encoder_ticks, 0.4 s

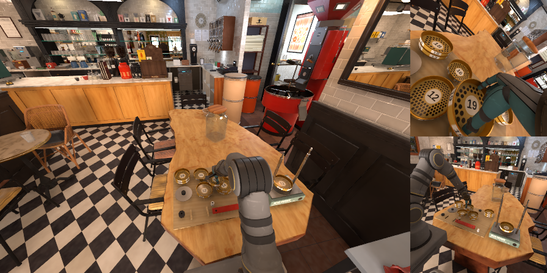R joints 2 32 -4 107 40 4 -40, 559 -28 118, 0 0 -100, 100 -5 0, 52, tips 5 -7 103, 15 79 106, 5 37 63. Torso joints 557. Base. Camera 27 141 788, 81 -17 -56, -20 -98 0
2069,2415,2004,3271,2501,2099,1591,52,5,-7,103,15,79,106,5,37,63,557,0,0,2048

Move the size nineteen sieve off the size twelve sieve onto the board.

2228,2454,2012,3196,2553,2154,1483,78,3,-26,94,15,98,100,5,37,63,557,0,0,2048
